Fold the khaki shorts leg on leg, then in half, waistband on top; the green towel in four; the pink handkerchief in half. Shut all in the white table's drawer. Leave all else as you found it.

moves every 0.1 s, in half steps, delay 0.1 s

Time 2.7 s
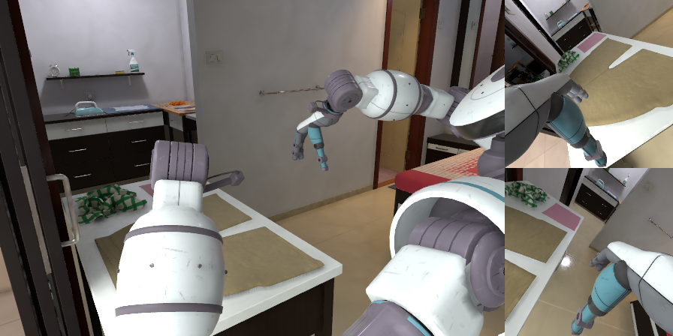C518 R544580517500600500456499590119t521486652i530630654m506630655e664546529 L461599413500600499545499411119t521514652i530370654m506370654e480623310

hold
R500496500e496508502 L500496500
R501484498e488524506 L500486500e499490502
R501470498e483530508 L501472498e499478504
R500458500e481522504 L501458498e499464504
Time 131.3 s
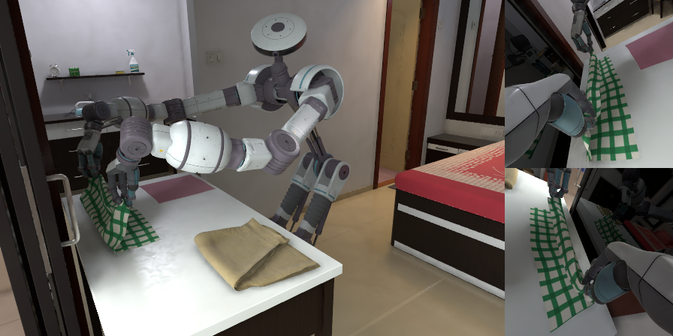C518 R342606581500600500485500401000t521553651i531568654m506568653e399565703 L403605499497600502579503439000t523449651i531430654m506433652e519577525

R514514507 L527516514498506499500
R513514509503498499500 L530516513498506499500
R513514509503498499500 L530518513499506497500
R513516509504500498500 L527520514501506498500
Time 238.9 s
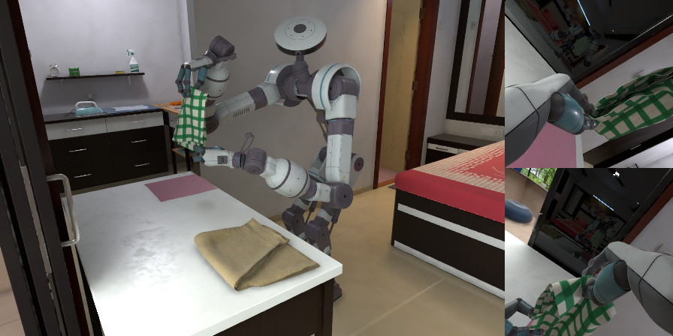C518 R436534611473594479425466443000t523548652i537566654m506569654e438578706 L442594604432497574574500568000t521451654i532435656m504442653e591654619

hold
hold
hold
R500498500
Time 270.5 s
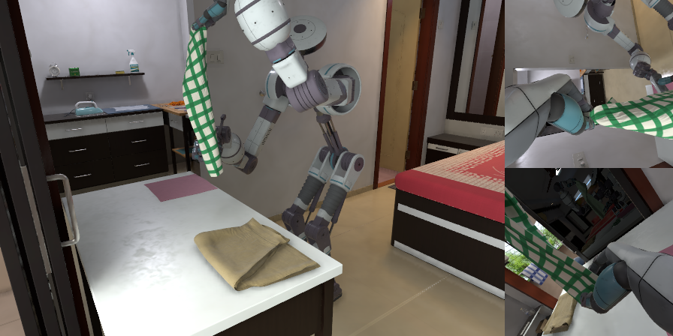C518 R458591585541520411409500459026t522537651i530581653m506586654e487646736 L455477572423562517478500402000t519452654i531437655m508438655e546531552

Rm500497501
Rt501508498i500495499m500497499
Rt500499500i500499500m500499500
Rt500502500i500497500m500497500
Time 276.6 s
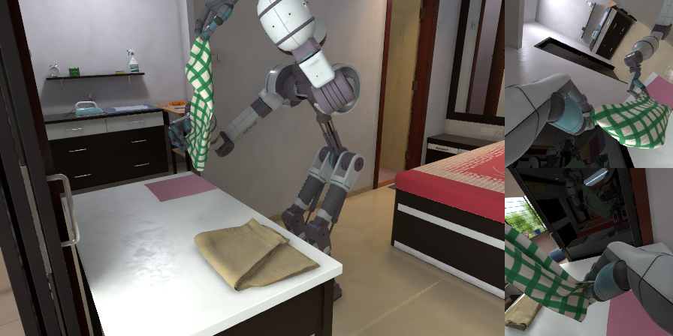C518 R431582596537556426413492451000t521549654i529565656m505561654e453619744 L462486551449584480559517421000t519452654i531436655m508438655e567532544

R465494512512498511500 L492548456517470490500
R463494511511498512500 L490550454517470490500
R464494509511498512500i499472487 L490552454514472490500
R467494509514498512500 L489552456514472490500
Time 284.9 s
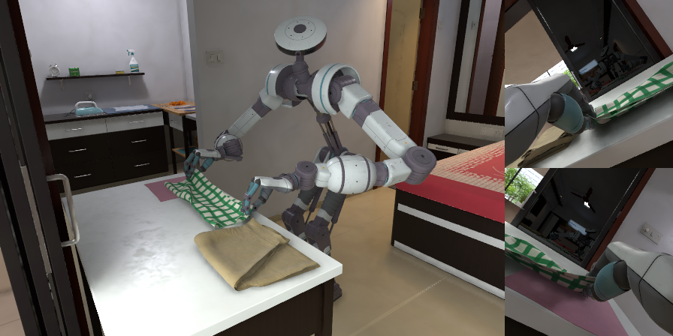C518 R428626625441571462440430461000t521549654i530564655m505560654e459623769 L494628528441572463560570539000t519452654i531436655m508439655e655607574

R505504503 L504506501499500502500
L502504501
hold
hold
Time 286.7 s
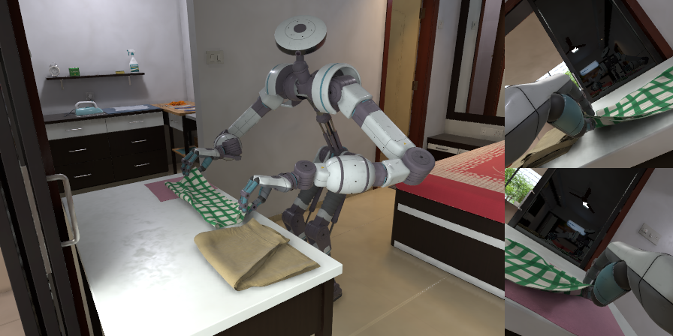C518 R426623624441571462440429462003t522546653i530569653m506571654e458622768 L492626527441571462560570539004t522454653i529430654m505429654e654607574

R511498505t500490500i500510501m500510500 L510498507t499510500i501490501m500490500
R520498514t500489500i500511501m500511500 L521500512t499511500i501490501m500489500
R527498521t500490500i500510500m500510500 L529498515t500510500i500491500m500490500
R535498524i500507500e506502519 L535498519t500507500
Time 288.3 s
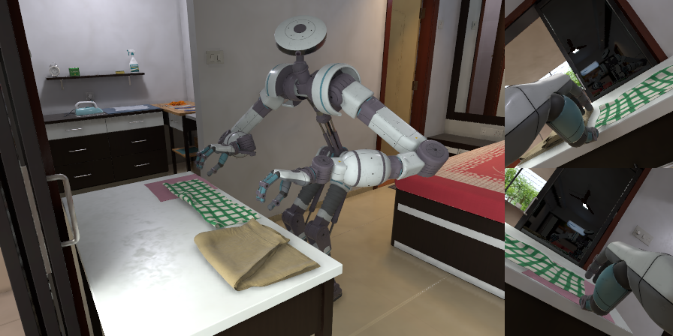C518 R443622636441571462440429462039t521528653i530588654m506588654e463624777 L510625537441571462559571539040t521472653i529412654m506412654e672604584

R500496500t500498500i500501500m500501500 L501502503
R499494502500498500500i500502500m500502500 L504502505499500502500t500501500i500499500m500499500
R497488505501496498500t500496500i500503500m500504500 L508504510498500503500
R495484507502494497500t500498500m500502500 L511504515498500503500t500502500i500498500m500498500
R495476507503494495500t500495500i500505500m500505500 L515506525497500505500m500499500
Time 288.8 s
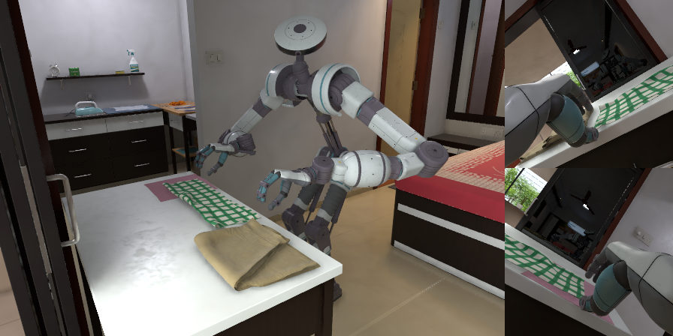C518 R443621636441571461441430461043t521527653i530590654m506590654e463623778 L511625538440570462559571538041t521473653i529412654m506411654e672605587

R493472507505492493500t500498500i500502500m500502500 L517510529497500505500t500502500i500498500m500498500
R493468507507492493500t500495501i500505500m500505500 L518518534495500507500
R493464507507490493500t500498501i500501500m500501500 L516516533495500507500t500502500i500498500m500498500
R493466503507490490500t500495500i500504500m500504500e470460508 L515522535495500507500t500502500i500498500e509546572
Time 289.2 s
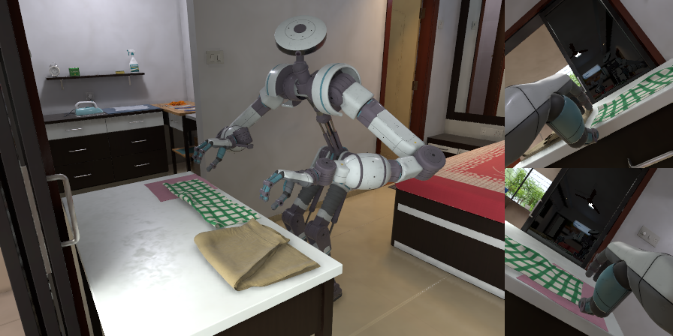C518 R442616637446575461440433456051t521523653i530594654m506594654e459619780 L514627544438567460556574536045t521474653i530410654m506409654e675612596

R492466502506490492500t500499500i500501500m500501500e470458508 L512524532494502508500e503546573
R493470500506490492500t501496500i500504500m500504500 L506528533494502508500t500502500i500498500m500499500e497556583
R496476499506490492500t501494500i500507500m500506500 L502528528496502509500m500499500e488560584
R497482501t500490500i500510500m500510500 L500516517e483552571
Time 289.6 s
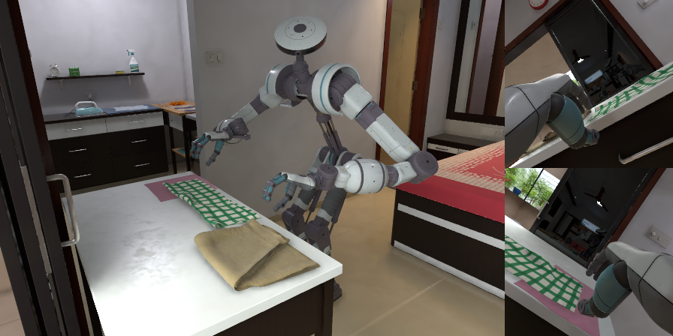C518 R441610638453579461440439448057t521519653i530597654m506597654e453611782 L516631551434562458553578533048t521476653i530408654m506408655e676622612

Rt500489500i500511500m500511500 Le483538554
Rt500490500i500509500m500509500 L500500500500500500500e483530539
Le483526535
Le483524532
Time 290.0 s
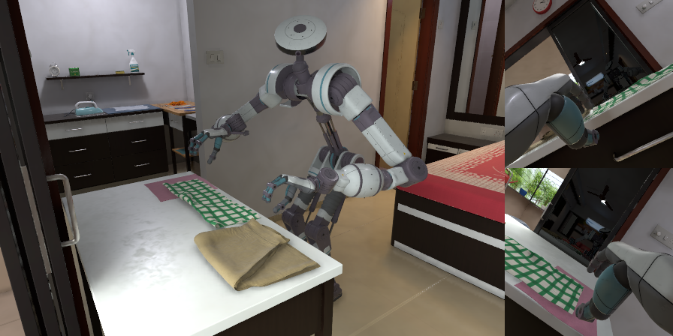C518 R441607638456581461440441446081t521508653i530609654m505609654e451609782 L516633553432560457551580532050t521477653i530407654m505407655e672631624

Le484522530
Le484522530
Le483522532
Le481522531
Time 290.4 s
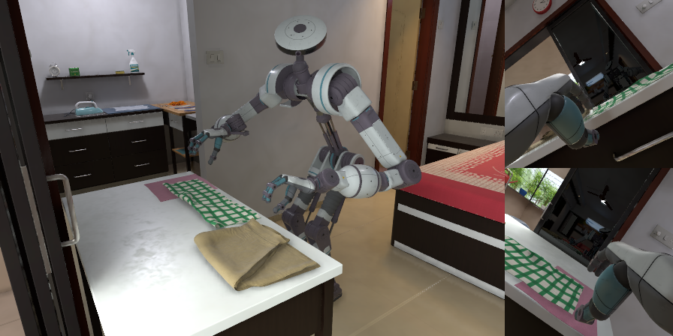C518 R441607638456581461440441446086t521505653i530611654m505611654e451609782 L516633553432560457551580532050t521477653i530407654m505407655e669636630

Le482520529
R500500500501498498500m500501500 L499502502e481520531
R498492499505492496500t500498500i500502500m500502500 L499512512497500505500e484520540
R495484497509486494500 L497532525493500510500e488518553
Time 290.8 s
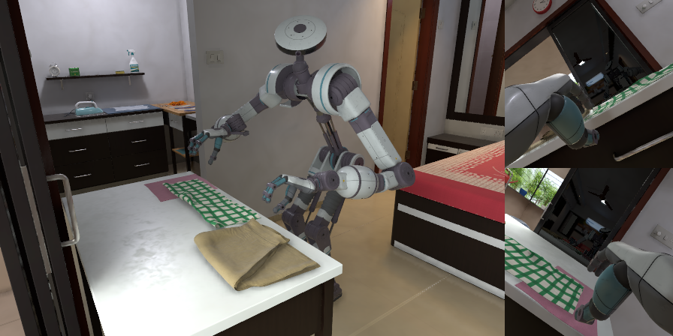C518 R441607638456581461440441446086t521504653i530611654m505611654e451609782 L516633553432560457551580532050t521477653i530407654m505407655e665640636

R493476493513480492500 L495550533493502514500e491516559
R491474492514478490500 L491556535491502516500
R492478487514476490500 L491560535493502514500
R492480483514476490500 L489562534491502513500
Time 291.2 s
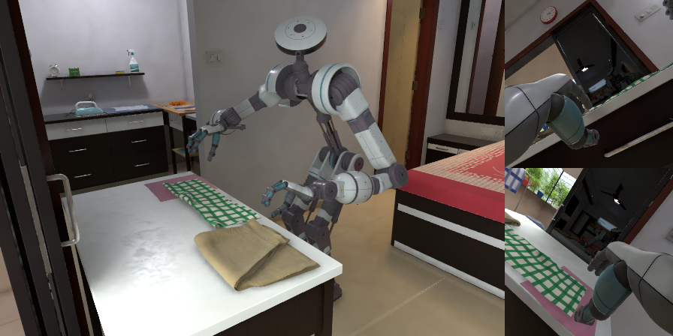C518 R440604636465586463444449434090t521503653i530613654m505613654e446600783 L514641559427552455544586527050t521477653i530406654m505407655e662643647

R493478478514476490500 L490560529493502514500
R494478474514476490500 L490558525493502514500e480514530
R493480471516476491500 L492548519494502513500
R493480468517476490500 L491542516493502510500
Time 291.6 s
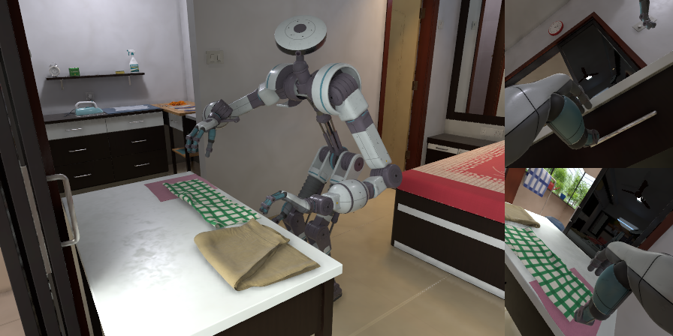C518 R439600632476591467454460421090t521503653i530613654m505613654e440591780 L512652565422542453536591522050t521477653i530406654m505407655e658646655

R492480465515476489500 L489534509494502508500
R493482461514476490500 L486530503495500507500
R493486461513478492500 L482526498498500506500
R493488464513480492500 L482524498499500504500
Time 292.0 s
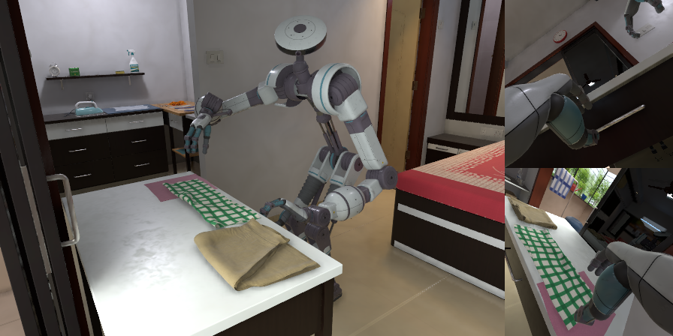C518 R438596626487596475466472410090t521503653i530613654m505613654e435583772 L509659567419534452530594517050t521477653i530406654m505407655e654648657

R494490469510482492500 L483516496498500503500
R497492473509486494500e485478468 L486512495498500503500
R498496482505490496500 L492508494
R498496489502494497500 L495504497
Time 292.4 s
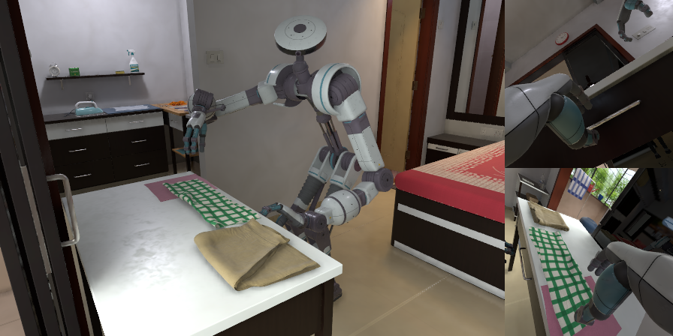C518 R438594619494598482476481405090t521503653i530613654m505613654e431578764 L506663567418531451527595516050t521477653i530406654m505407655e649651656

R501500496
hold
L500500500
hold
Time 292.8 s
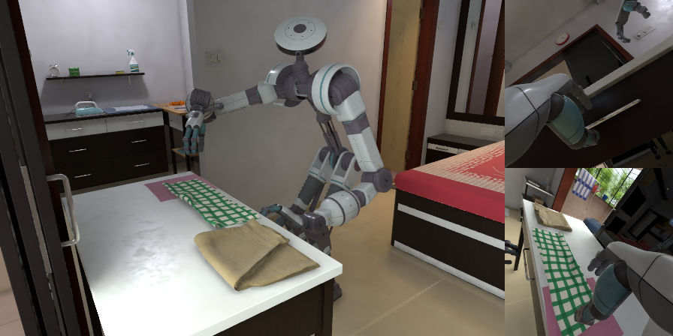C518 R438594618496598483479482404090t521503653i530613654m505613654e431577762 L505664566418531452527595516050t521477653i530406654m505407655e649651655

hold
L495502497498500503500t501499500i500502500m500501500
L488504492495500507500t501495500i500503500m500502500
L481508489496500509500t500499500i500501500
L477510487495498511500t500496500i500503500m500504500
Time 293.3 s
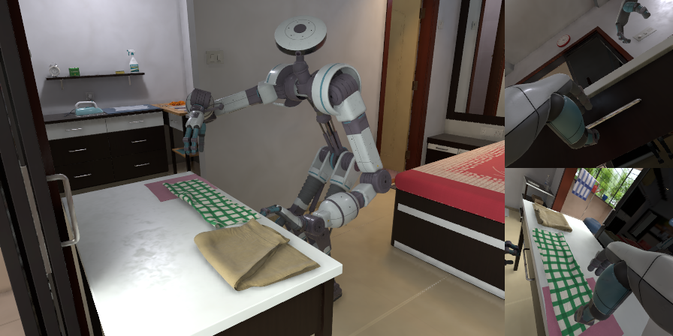C518 R438594618496598483479482404090t521503653i530613654m505613654e431577762 L504664565417527451524596514046t521475653i530409654m506408655e647652655

L476510486494498513500t500499500i500501500m500501500
L477508487492498512500t501489498i500507499m500503499
L480506486493498510500t500499500i500501500m500502500
L484506491495498507500t500501500m501500500
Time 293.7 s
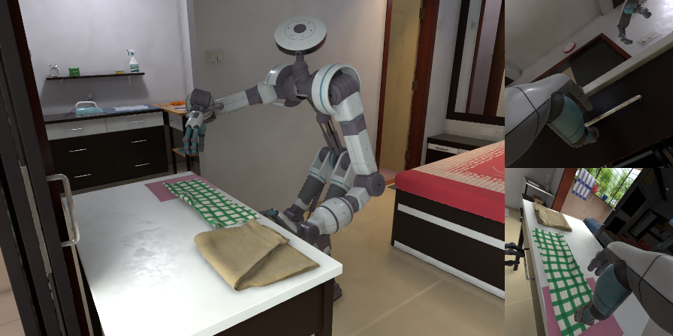C518 R438594618496598483479482404090t521503653i530613654m505613654e431577762 L499666562416518449516598509037t522469652i530412654m506411654e639655653

L492504494t500492499i500505499m500504499
L497500498499500502500t500501500i500500501m500501500
Lt500499500i500501500
Lt501491498i500506499m500504499
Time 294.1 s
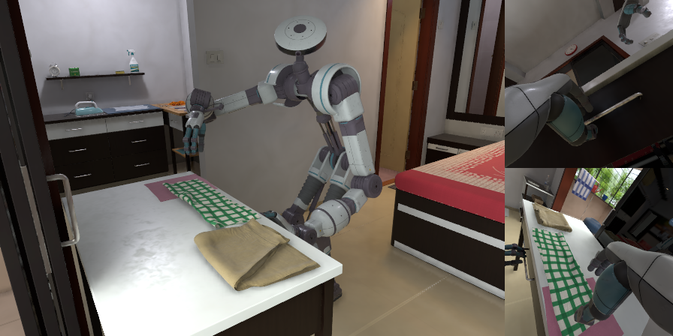C518 R438594618496598483479482404090t521503653i530613654m505613654e431577762 L498666561416515448513599508033t522467652i529414654m506414654e635656652

Lt500502501i500501500m500501500
Lt500497500i500503500m500501500
L497500498t499507502i500496501m500498501
L495502497
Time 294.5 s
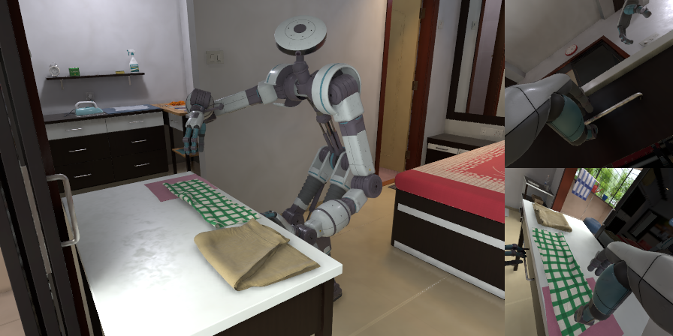C518 R438594618496598483479482404090t521503653i530613654m505613654e431577762 L498666561416515448513599508030t522466652i529416654m506415654e635656651

L491502496
L489502495t500502500
L489500495
L490502493
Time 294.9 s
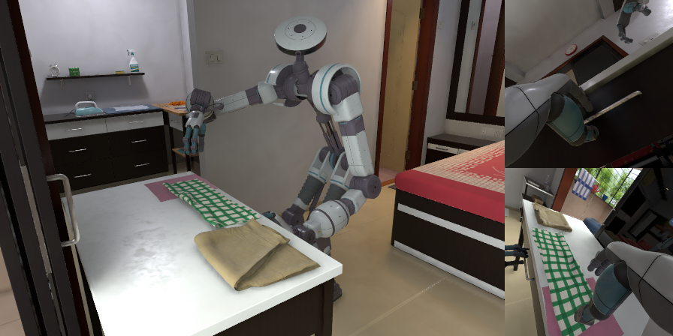C518 R438594618496598483479482404090t521503653i530613654m505613654e431577762 L496666560416515448513599508036t521470653i529414654m506414654e634656651

L490502493501500498500
L488500492
L490500493
L490502493
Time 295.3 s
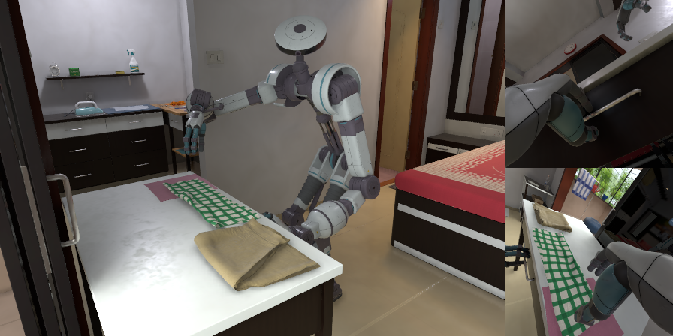C518 R438594618496598483479482404090t521503653i530613654m505613654e431577762 L494666559416516449514599508036t521470653i529414654m506414654e632657649

L492502494
L493502495
L500500500
hold
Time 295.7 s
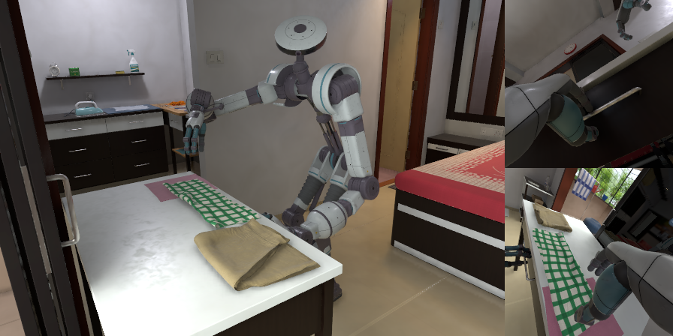C518 R438594618496598482479482404090t521503653i530613654m505613654e431577762 L493667558416515449513599508036t521470653i529414654m506414654e631657648

hold
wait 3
L500500500t500497500i500502500m500502500
L503500502t500498500i501500500m500501500
Lt501491498i500505499m500503499
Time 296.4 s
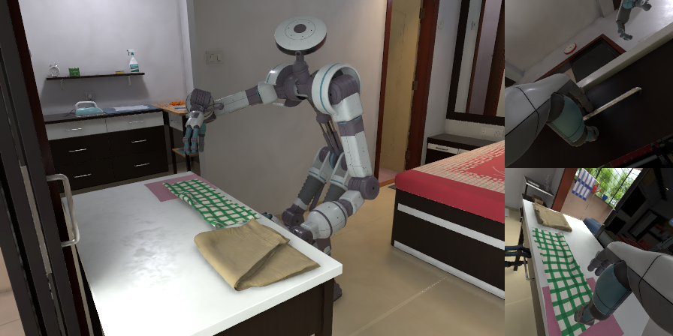C518 R438594618496598483479482404090t521503653i530613654m505613654e431577762 L493667558416516449514599508035t521470653i529414654m506414654e631657648

L503502502t502480495i500512497m500506498
Lt500501500i500499500m500500501
Lt499503502i500499501m500502501
Lt499506503i500499502m500502501
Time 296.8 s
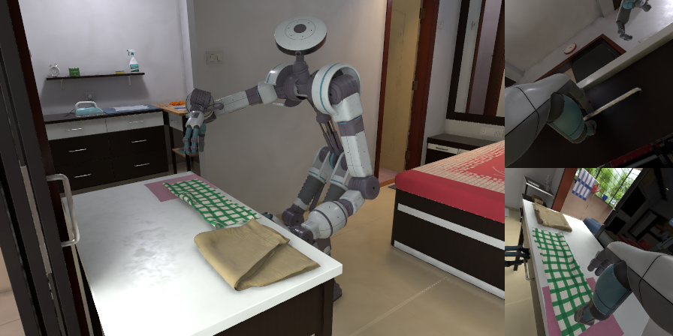C518 R438594618496598483479482404090t521503653i530613654m505613654e431577762 L493667559416516449514599508015t523456650i530422653m506419653e631657649

Li500502501m500505500
Lt500497500i500504500m500504500
Lt501489497i500506498m500503499
Lt500499500i500501500m500501500
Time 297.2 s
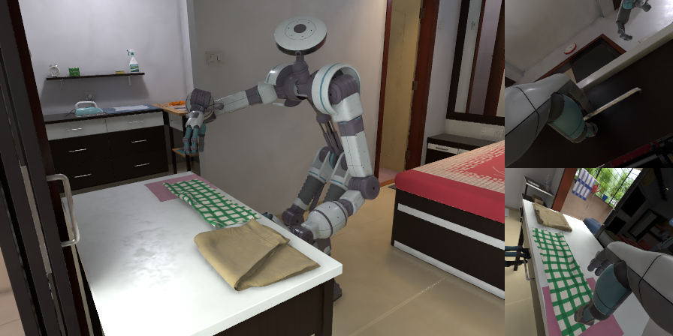C518 R438594618496598483479482404090t521503653i530613654m505613654e431577762 L493667559416516449514599508021t522462653i530420655m506422654e631657649

Lt500498500i500503500m500503500
Lt499501501m500504500
Lt499498500i500504500m500504500
Lt500495499i500503499m500501499
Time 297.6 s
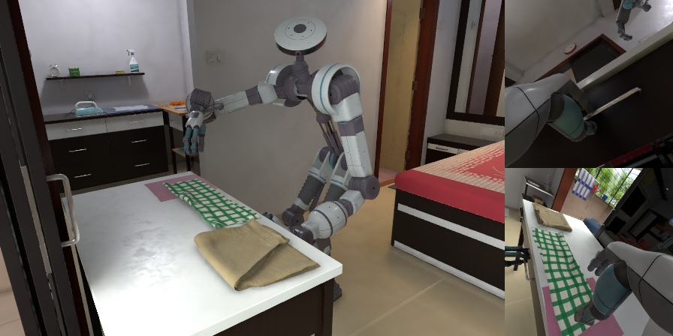C518 R438594618496598483479482404090t521503653i530613654m505613654e431577762 L493667559416516449514599508014t522459653i530424654m506425654e631657649

Lt502484495i500510497m500505498
Lt500500501i500501501m500501501
Lt500497499i500501500m500501500
Lt501491497i500506498m500502499
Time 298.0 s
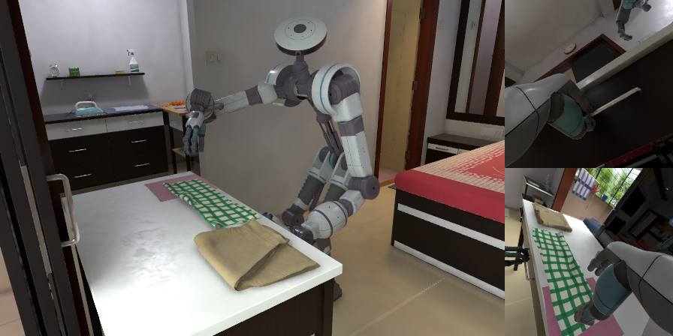C518 R438594618496598483479482404090t521503653i530613654m505613654e431577762 L493667559416516449514599508002t522451651i530430653m506429653e631657649

Lt500504501i500499500m500499500
Li500497501m500501501
Lt500497499i500502499m500501500
Lt502481494i500512496m500506498
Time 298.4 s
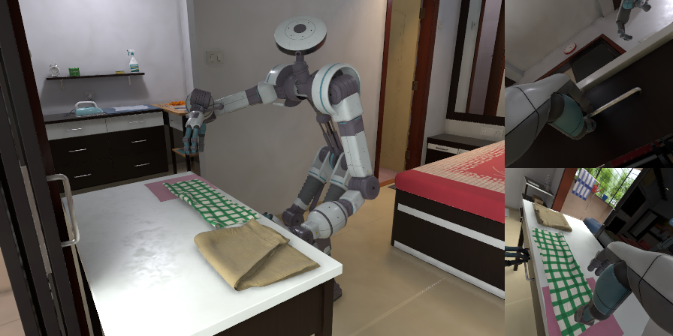C518 R438594618496598483479482404090t521503653i530613654m505613654e431577762 L493667559416516449514599508007t522455653i530428654m506428654e631657649

Lt504468487i499520492m501509496
Lt503472487m501509496
Lt503473487i499518492
Lt503475488i500518492m500507496
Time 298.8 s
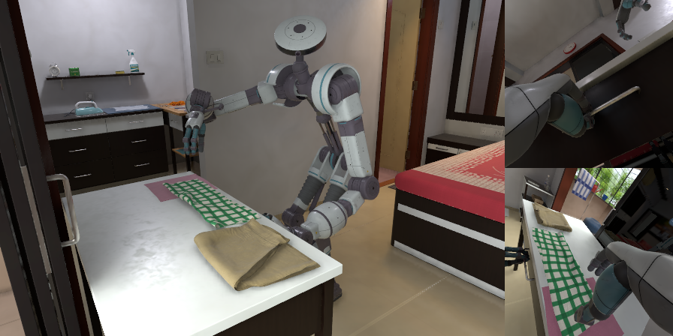C518 R437594618496598483479482404090t521503653i530613654m505613654e431577762 L493667558416516449514599508000t522446650i529432653m506433653e631657649

hold
Lm500507497
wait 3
L508494506
L510494507
L516494509
L521494512
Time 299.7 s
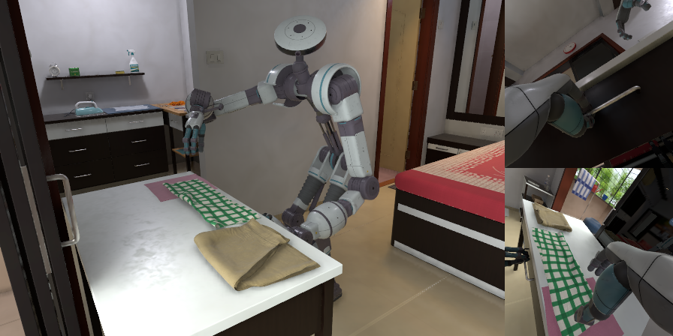C518 R437594618496598483479482404090t521503653i530613654m505613654e431577762 L493667558416516449514599509000t522446650i529432653m506434653e631657649

L527494516
L532494520
L537494523
L541494526
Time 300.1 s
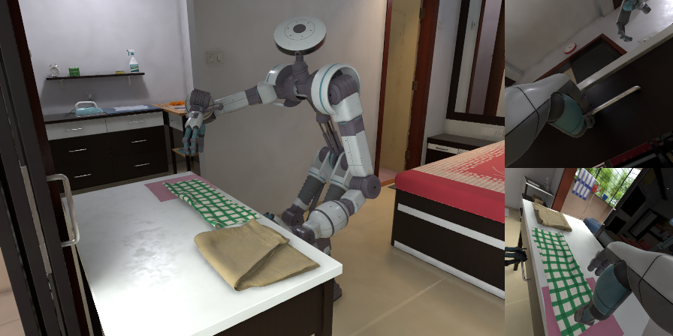C518 R437594618496598483479482404090t521503653i530613654m505613654e431577762 L496667560416517449514599509000t522446650i529432653m506434653e633656650

L546496529
L547496530
L549496531
L549496531
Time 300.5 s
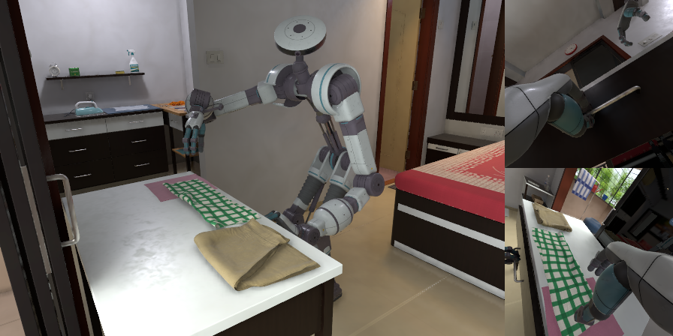C518 R437594618496598483479482404090t521503653i530613654m505613654e431577762 L502667564416517449514599509000t522446650i529432653m506434653e639655654

L550496530
L549496531
L549496531
L549496531
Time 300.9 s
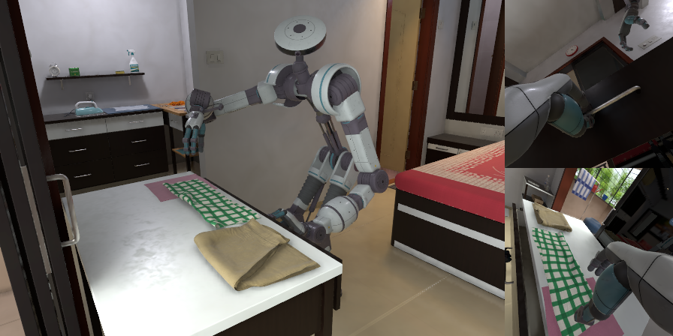C518 R437594618496598483479482404090t521503653i530613654m505613654e431577762 L509667569416517449514599509000t522446650i529432653m506434653e645652658

L549496531
L549496531
L549496531
L549496531
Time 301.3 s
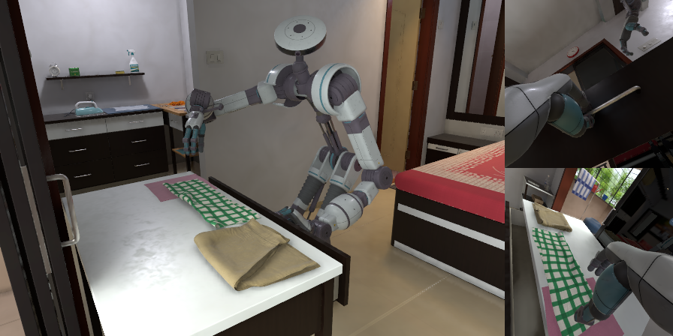C518 R437594618496598483479482404090t521503653i530613654m505613654e431577762 L517667573416517449514599509000t522446650i529432653m506434653e652650663

L549496531
L547498530
L544498528
L541498526
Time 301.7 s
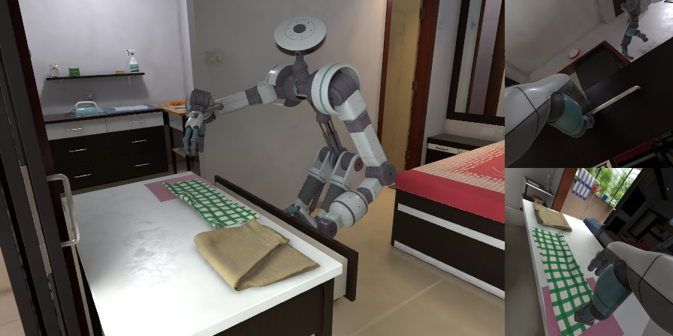C518 R437594618496598483479482404090t521503653i530613654m505613654e431577762 L524667578416517449514599509000t522446650i529432653m506433653e657646667

L537498523
L533498523
L528498519
L523498516
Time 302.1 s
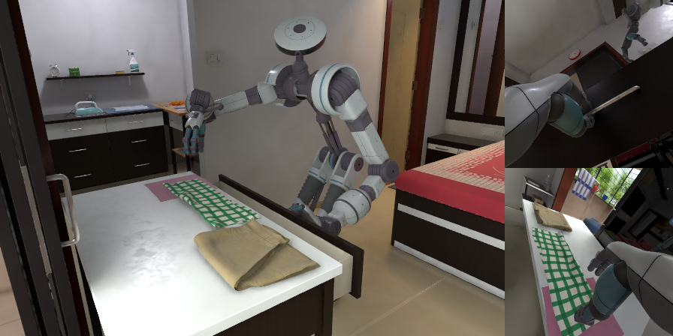C518 R437594618496598483479482404090t521503653i530613654m505613654e431577762 L528667581416517449514599509000t522446650i529432653m506433653e661644670

L520498514
hold
hold
hold
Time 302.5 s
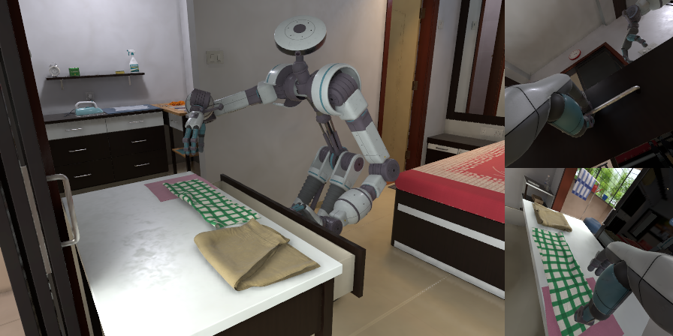C518 R437594618496598483479482404090t521503653i530613654m505613654e431577762 L530667582416516449514599509000t522446650i529432653m506433653e663643671

L515498510
L518498512
L521498515
L523498516
L523498516
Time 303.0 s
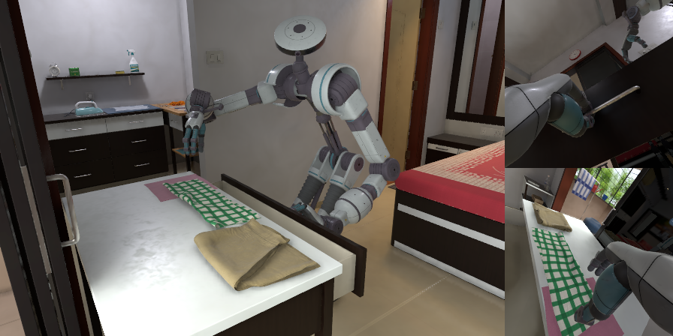C518 R437594618496598483479482404090t521503653i530613654m505613654e431577762 L531667583416516449514599509000t522446650i529432653m506433653e664643671

L521498515
L521498515
L521498515
L523498516
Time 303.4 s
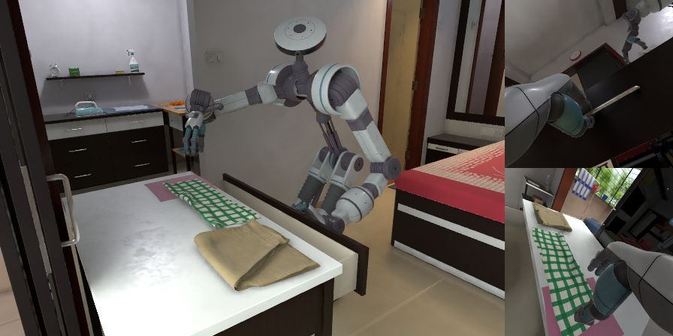C518 R437594618496598483479482404090t521503653i530613654m505613654e431577762 L533667584416516449514599509000t522446650i529432653m506433653e665641673

L523498516
L523498516
L523498516
L523498516
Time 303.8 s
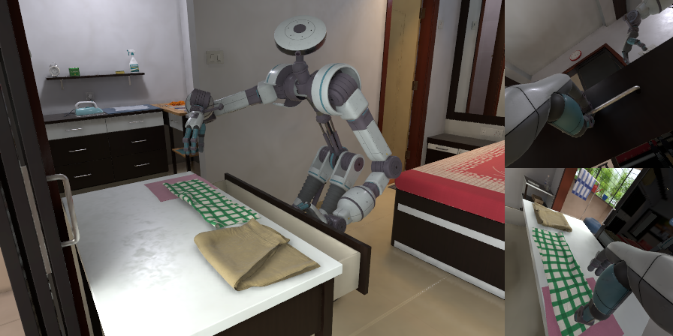C518 R437594618496598483479482404090t521503653i530613654m505613654e431577762 L535667585416516449514599509000t522446650i529432653m506433653e667640674

L523498516
L521498515
L521498515
L523498516
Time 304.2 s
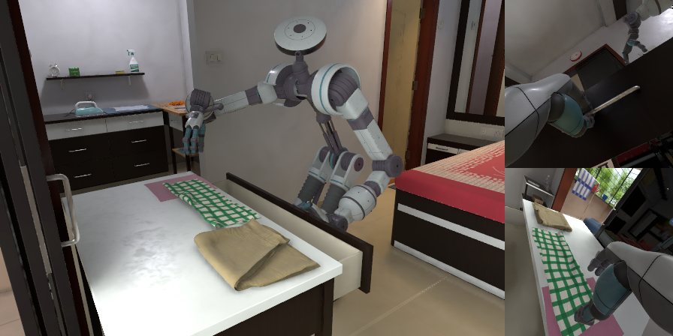C518 R437594618496598483479482404090t521503653i530613654m505613654e431577762 L537667587416516449514599509000t522446650i529432653m506433653e668639675

L523498516
L523498516
L521498515
L523498516
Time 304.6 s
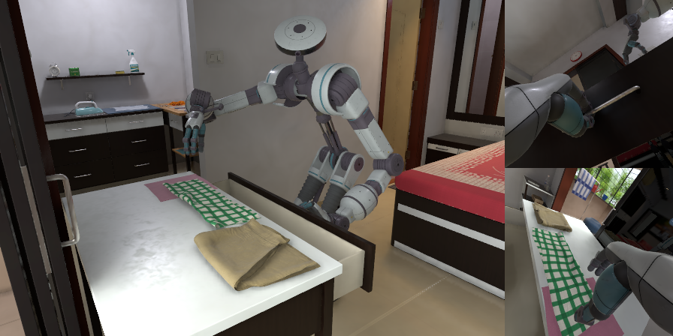C518 R437594618496598483479482404090t521503653i530613654m505613654e431577762 L539667588416516449514599509000t522446650i529432653m506433653e670638676

L523498516
L523498516
L523498516
L521498515
